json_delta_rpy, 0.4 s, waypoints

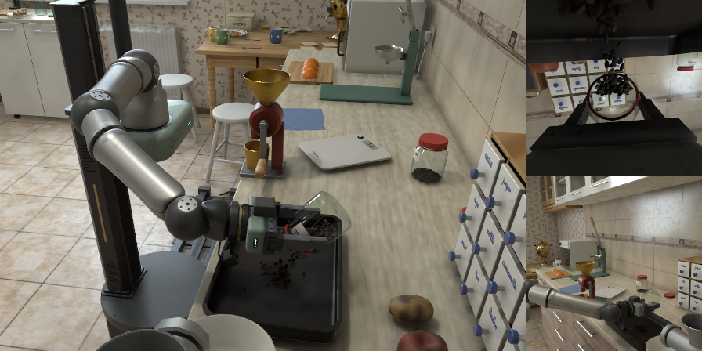R 583 -574 112, 98 16 -9, -16 99 -2, 79. Base. Camera 580 -1217 574, -12 86 -49, 99 14 1

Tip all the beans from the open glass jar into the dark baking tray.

{"arm": {"position": {"x": -11.7, "y": -1.6, "z": 5.5}, "rotation": {"roll": 2.7, "pitch": -9.0, "yaw": 0.4}, "grip": 0.62}, "base": {"forward": 0.0, "left": -0.1, "turn_left": 0.0}}
